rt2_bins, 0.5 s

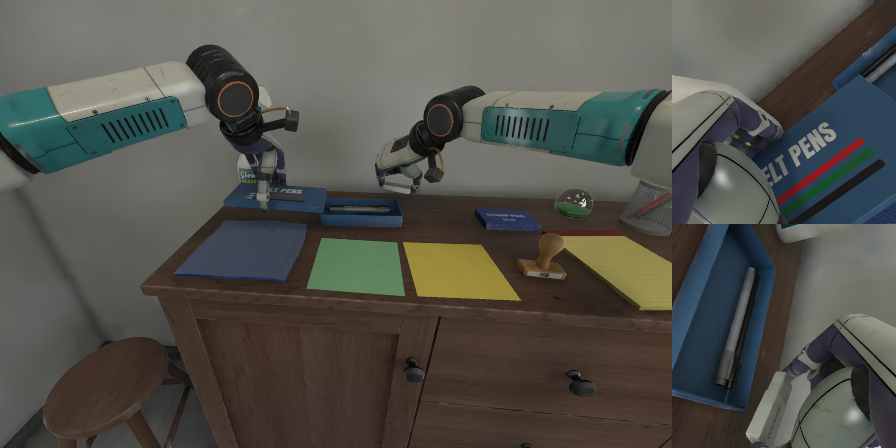R 814 -73 71, 53 -23 -82, 39 92 0, 31, tips 15 12 122, 15 84 123, 7 33 70, -8 28 64, -17 31 56. L 704 177 88, 0 0 -100, -100 0 0, 90, tips 15 6 123, 21 -100 120, 4 -98 123, -12 -98 120, -28 -93 102. Camera 208 9 298, 87 8 -48, 9 -100 0

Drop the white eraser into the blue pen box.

0 104 171 125 127 127 194 212 128 128 128 128 128 128 128 128 128 128 128 128 128 128 128 129 127 128 128 128 128 48 128 128 128 128 128 128 128 128 128 128 128 128 128 128 128
